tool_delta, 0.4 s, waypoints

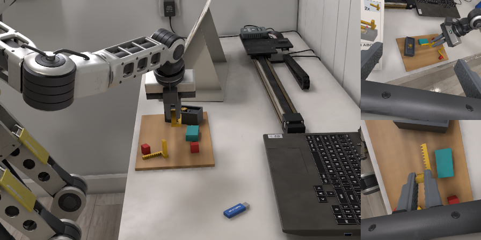R -45 502 1074, 0 92 38, 100 0 -2, 11. L -168 232 1326, 63 58 -51, -47 -24 -85, 110. Base. Camera 1324, -2 44 90, 100 5 0

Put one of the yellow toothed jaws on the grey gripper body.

R528498502482501544489 L500500500 B500500500
